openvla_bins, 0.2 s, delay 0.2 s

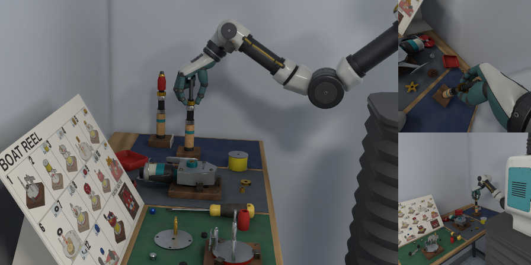R -23 -95 1446, -4 95 30, -99 0 -15, 20, tips 14 30 124, 24 65 125, 7 65 126, -9 40 61, -20 39 55. Base. Camera 1334, 4 -95 -31

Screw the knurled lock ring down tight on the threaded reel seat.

128 128 128 125 204 153 13 128 128 128 128 128 128 128 128 128 128 128 127 128 129 127 128 128 128
